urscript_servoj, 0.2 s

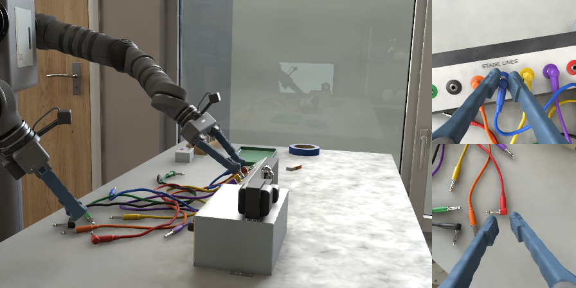R joints 88 118 -115 112 -84 41 -56, 320 -574 78, 53 22 -82, 39 -92 0, 19. L joints 77 -16 -106 53 -156 52 46, 678 -261 89, 69 -34 -64, -57 -80 -18, 12. Camera 477 -1558 388, 11 98 -18, 99 -11 2
servoj([1.5342, 2.0605, -2.0093, 1.9528, -1.4580, 0.7215, -0.9791]) # right
rq_move(216) # right
servoj([1.3459, -0.2742, -1.8559, 0.9256, -2.7303, 0.9003, 0.8003]) # left
rq_move(230) # left

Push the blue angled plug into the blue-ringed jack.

servoj([1.5345, 2.0590, -2.0100, 1.9512, -1.4574, 0.7215, -0.9793]) # right
servoj([1.3127, -0.3048, -1.8526, 0.8382, -2.7126, 0.8508, 0.7766]) # left
rq_move(254) # left
